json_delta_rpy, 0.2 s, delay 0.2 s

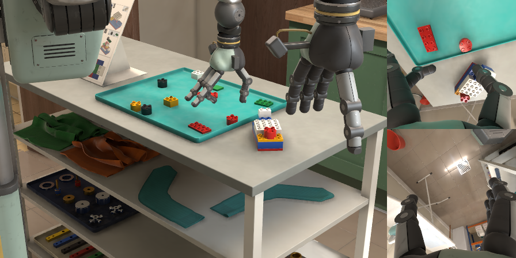R 383 -551 345, 0 0 -100, 0 100 0, 126, tips 0 -75 145, 23 74 147, 0 74 147, -23 74 147. L 498 193 92, -3 0 -100, 100 9 -3, 67, tips 0 49 145, 23 -100 132, 0 -35 137, -23 -100 132. Base. Camera -42 -1297 702, 26 88 -40, 96 -29 -1

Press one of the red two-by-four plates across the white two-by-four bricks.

{"left": {"position": {"x": -20.5, "y": 7.5, "z": -8.5}, "rotation": {"roll": -0.2, "pitch": 0.5, "yaw": 5.0}, "grip": 0.37, "thumb": {"thumb_x": 0.0, "thumb_y": -6.0, "thumb_z": -7.5}, "middle": {"middle_x": 0.0, "middle_y": 2.0, "middle_z": -0.8}}}
